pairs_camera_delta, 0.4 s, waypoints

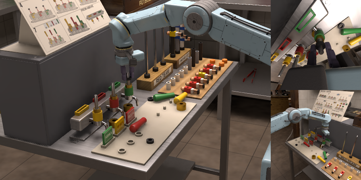R -38 -51 1673, 4 92 40, 83 -25 50, 23. Base. Camera 741, -4 -92 -39

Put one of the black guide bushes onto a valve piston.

position x=+0 y=+10 z=+4 grip=-6 | base forward=+0 left=+0 turn_left=+0.0
